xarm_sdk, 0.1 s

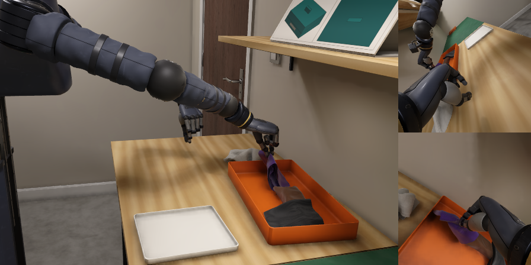R 731 -74 110, 27 -1 -96, 96 -4 27, 0, tips 15 41 126, 16 54 126, 6 45 63, -10 43 56, -22 42 51. L 509 150 95, 3 -21 -98, -12 97 -21, 10, tips 15 -29 125, 15 -65 125, 7 -44 74, -10 -40 66, -21 -39 60. Base. Camera 265 -1173 520, 20 94 -28, 98 -20 2
right.set_servo_cartesian([731.2, -73.8, 110.4, 164.6, 0.0, 87.6])
right.set_gripper_position(0)
right.move_thumb(14.8, 40.7, 125.8)
right.move_index(16.2, 53.6, 126.2)
right.move_middle(6.5, 44.7, 62.7)
right.move_ring(-10.1, 43.4, 55.8)
right.move_little(-21.8, 41.5, 51.2)
left.set_servo_cartesian([508.9, 150.3, 95.4, -167.8, 0.4, -173.1])
left.set_gripper_position(87)
left.move_thumb(15.2, -29.3, 124.6)
left.move_index(15.3, -64.8, 125.3)
left.move_middle(6.5, -43.6, 73.7)
left.move_ring(-9.8, -40.2, 65.8)
left.move_little(-21.5, -39.2, 59.7)
base.move(0.0, 0.0, 0.0)

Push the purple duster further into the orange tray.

right.set_servo_cartesian([740.7, -74.1, 121.3, 163.6, 0.2, 87.6])
right.move_thumb(17.6, 66.0, 116.0)
right.move_index(21.1, 29.0, 115.5)
right.move_middle(6.5, 44.5, 63.3)
right.move_ring(-10.2, 43.7, 55.5)
right.move_little(-21.4, 41.5, 51.2)
left.set_servo_cartesian([508.8, 150.3, 95.5, -167.8, 0.4, -173.1])
left.set_gripper_position(86)
left.move_thumb(15.2, -29.0, 124.4)
left.move_index(15.4, -64.9, 125.3)
left.move_middle(6.5, -43.3, 73.7)
left.move_ring(-9.9, -40.3, 65.1)
left.move_little(-21.5, -39.4, 59.5)
